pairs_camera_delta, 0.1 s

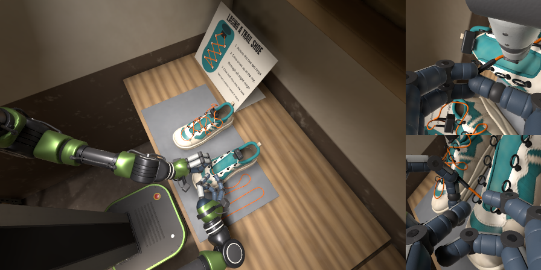R 27 156 681, 5 -73 68, 84 40 38, 0, tips 0 -11 145, 12 18 146, -12 -21 97. L 30 95 687, 95 -23 22, -5 58 81, 0, tips 0 4 128, 12 -4 131, -12 -4 130. Base. Camera 800, 0 -41 -91

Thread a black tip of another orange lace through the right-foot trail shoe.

R: position x=+0 y=-1 z=+0 rotation rx=+0.5 ry=-0.5 rz=+0.8 thumb thumb_x=+0 thumb_y=+1 thumb_z=+0 index index_x=+0 index_y=+0 index_z=+0 middle middle_x=+0 middle_y=-1 middle_z=+0 | L: position x=+0 y=+0 z=+0 rotation rx=+0.0 ry=+0.0 rz=+0.0 thumb thumb_x=+0 thumb_y=-2 thumb_z=-1 index index_x=+0 index_y=+1 index_z=-1 middle middle_x=+0 middle_y=+1 middle_z=-1 | base forward=+0 left=+0 turn_left=+0.0
